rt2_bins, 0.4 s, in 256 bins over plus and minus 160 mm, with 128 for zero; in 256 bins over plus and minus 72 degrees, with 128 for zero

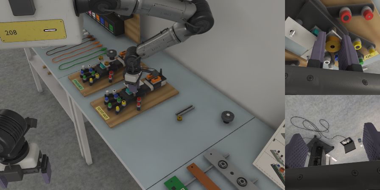R 518 13 336, 0 0 -100, 0 100 0, 94. L -79 336 95, 0 0 -100, 91 -42 0, 24. Base. Camera 936 260 958, -74 8 -67, 12 99 -1

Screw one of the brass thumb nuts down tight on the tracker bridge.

0 128 128 128 128 128 128 0 128 128 128 128 129 39 255 128 128 128
